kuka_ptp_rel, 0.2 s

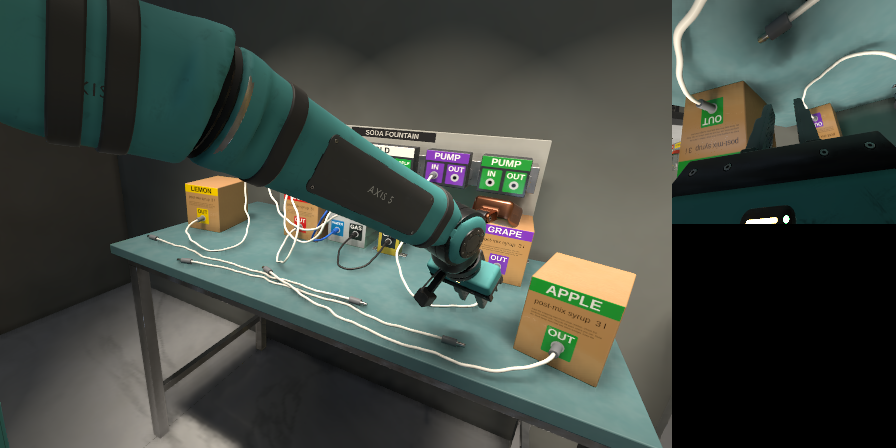R joints 35 -2 117 9 24 -13, 634 -389 879, 58 -33 -75, 50 87 0, 26. Base. Camera 8 -290 1198, 91 26 -31, 30 -95 6

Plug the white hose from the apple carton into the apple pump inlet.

PTP_REL {A1 -2.39, A2 -2.54, A3 3.03, A4 11.77, A5 0.94, A6 -15.77}
